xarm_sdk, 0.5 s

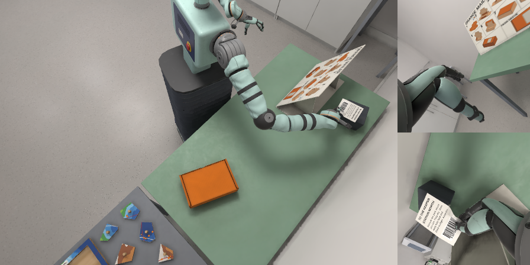R 471 -582 151, 96 26 -6, -10 14 -98, 0, tips 13 33 104, 19 40 105, 4 40 106. L 390 77 143, 27 -15 -95, -83 46 -31, 81, tips 13 10 103, 18 -88 105, 3 -89 106. Base. Camera -355 -813 1143, 14 39 -91, 90 -43 -4
right.set_servo_cartesian([471.1, -582.3, 151.2, -93.7, 9.3, -75.7])
right.set_gripper_position(0)
right.move_thumb(13.1, 32.9, 104.3)
right.move_index(18.9, 40.5, 105.0)
right.move_middle(3.8, 40.1, 105.6)
left.set_servo_cartesian([389.6, 76.5, 142.6, -162.0, 0.2, -118.6])
left.set_gripper_position(850)
left.move_thumb(13.0, 10.2, 103.1)
left.move_index(17.8, -87.7, 104.7)
left.move_middle(3.3, -89.4, 105.6)
base.move(0.0, 0.0, 0.0)

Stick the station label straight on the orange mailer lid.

right.set_servo_cartesian([471.1, -583.2, 150.4, -93.5, 9.4, -75.6])
right.move_thumb(15.2, 49.5, 97.5)
right.move_index(16.8, 31.8, 100.8)
right.move_middle(4.1, 33.6, 101.8)
left.set_servo_cartesian([390.8, 76.7, 142.1, -162.0, 0.2, -118.5])
left.move_thumb(12.9, 10.2, 103.1)
left.move_index(18.1, -89.2, 104.0)
base.move(0.1, 0.1, 0.0)
